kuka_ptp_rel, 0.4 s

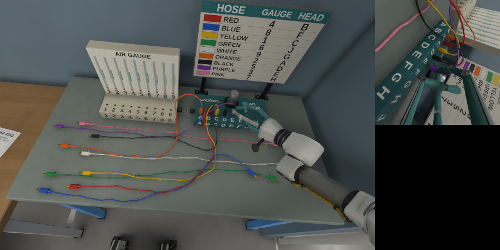R joints -65 115 21 90 57 32 39, 713 -393 83, 73 57 -38, 37 13 92, 35, tips 0 53 154, 7 5 200, -8 6 200. Torso joints 335. Base. Camera 236 -191 692, 54 -1 -84, 7 -100 6

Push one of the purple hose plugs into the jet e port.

PTP_REL {A1 8.19, A2 3.88, A3 -7.70, A4 2.86, A5 -4.38, A6 -9.56, A7 2.93}
GRIP(22.3)
SET_torso({t1 1.3})
